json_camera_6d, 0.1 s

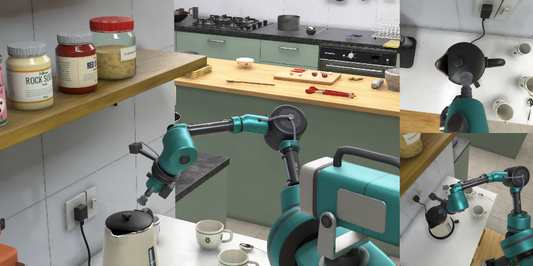R -143 170 1634, -54 71 45, 19 -42 89, 0. Camera 949, 1 -95 -32
{"arm": {"position": [-0.143, 0.170, 1.634], "rotation": [-0.820, -0.565, -0.092, 0.191, -0.423, 0.886], "gripper": 0.000}}

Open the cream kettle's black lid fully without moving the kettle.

{"arm": {"position": [-0.146, 0.177, 1.638], "rotation": [-0.894, -0.448, -0.021, 0.176, -0.392, 0.903], "gripper": 0.000}}
